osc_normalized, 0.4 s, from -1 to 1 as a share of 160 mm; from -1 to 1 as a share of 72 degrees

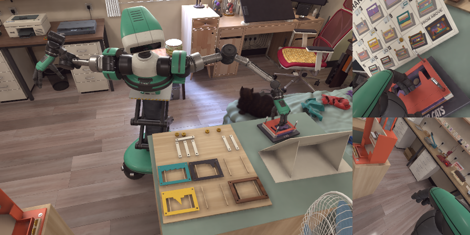R 327 -449 309, 0 0 -100, 76 -65 0, 96, tips 15 -12 123, 21 106 124, 4 106 125, -13 107 122, -28 104 102. L 233 797 46, 1 1 -100, -89 -46 -2, 41, tips 15 -19 124, 24 -75 125, 6 -75 125, -11 -43 56, -22 -42 51. Base. Camera 1248 294 925, -75 -7 -66, -9 100 0

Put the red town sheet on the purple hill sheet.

[0.000, 0.000, 0.000, 0.000, 0.000, 0.000, -1.00, 0.000, 0.000, 0.000, 0.000, 0.000, 0.000, 0.000, 0.000, 0.000, 0.000, 0.000, 0.000, 0.000, 0.000, 0.000, -0.001, 0.005, -0.012, 0.000, 0.000, 0.000, 0.01, -0.004, 0.096, 0.014, 0.001, -0.064, 0.007, 0.004, -0.055, 0.009, 0.000, 0.000, 0.000, 0.000, 0.000, 0.000, 0.000, 0.000, 0.000]
